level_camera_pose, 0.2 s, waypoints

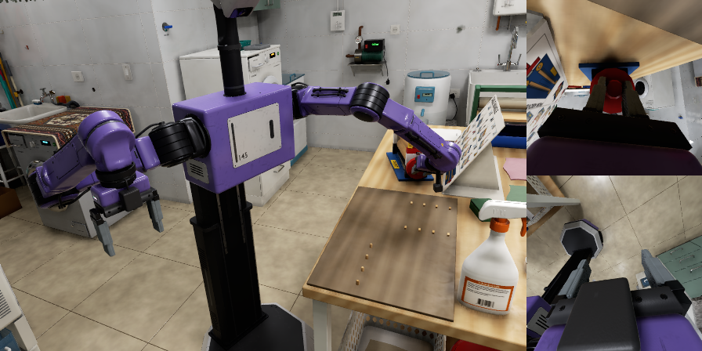R -292 392 616, 0 100 0, -72 0 -69, 94. L 530 598 1239, -3 60 80, -97 -21 13, 31. Base. Camera 661, -4 42 91, 100 9 0
R427598404500600500428500431094 L633649560497560580403479513031 B500500500

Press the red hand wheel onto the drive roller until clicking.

L632649559497560580403478513018
